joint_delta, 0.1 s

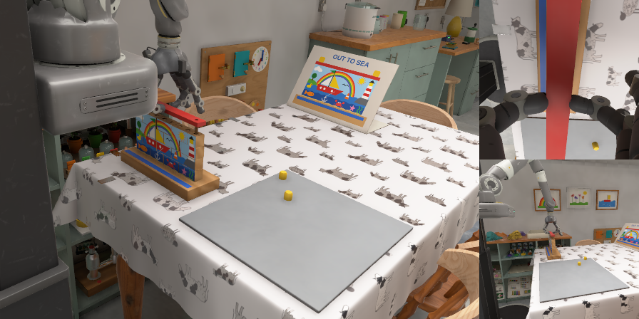R joints -30 40 5 116 -14 28 33, 454 264 203, 0 0 -100, 100 -1 0, 24, tips 0 -25 157, 30 94 177, 0 22 159, -30 95 177. Torso joints 936. Base. Camera -275 -646 612, 68 59 -43, 68 -73 8

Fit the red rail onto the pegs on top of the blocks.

R499512498497502488504485t500510496i500500499m500485493r500500500 B500500500
